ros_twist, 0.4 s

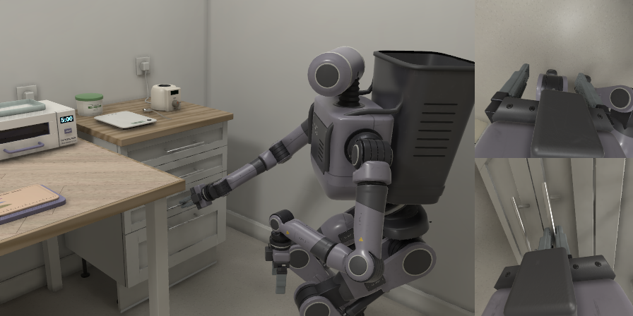R 612 -393 461, 77 -39 -51, 38 -38 85, 12. L 278 179 455, 0 0 -100, 0 -100 0, 94. Camera 484 1511 1324, -5 -94 -33, -100 4 2

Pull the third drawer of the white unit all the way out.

right_twist: {linear: {x: -0.072, y: 0.070, z: -0.001}, angular: {x: 0.10, y: 0.11, z: 0.00}}
right_gripper: {position: 0.000}
left_twist: {linear: {x: 0.000, y: 0.000, z: 0.000}, angular: {x: 0.00, y: 0.00, z: 0.00}}
left_gripper: {position: 0.094}
